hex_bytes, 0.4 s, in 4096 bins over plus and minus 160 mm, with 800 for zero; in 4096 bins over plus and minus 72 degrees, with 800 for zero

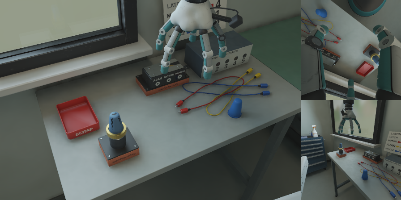R 99 396 591, 0 100 0, -100 0 -10, 157, tips 0 -87 147, 82 -27 147, 51 70 147, -51 70 147, -82 -27 147. Base. Camera 702, 0 69 73, 100 0 0

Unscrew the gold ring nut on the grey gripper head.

86695D84E7FC802B5131B80088A80375883580579B76A80586576A8058A8835805800800800
